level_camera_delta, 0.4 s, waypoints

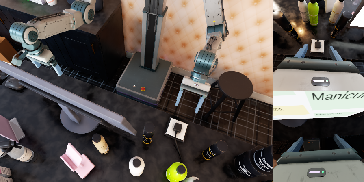R -403 664 507, 0 100 0, -92 0 39, 110. L 219 703 334, -27 72 -64, -92 0 39, 75. Camera 859, 0 86 51, 100 0 0

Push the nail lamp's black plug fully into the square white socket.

R500500500500500500500 L501491505500500500500
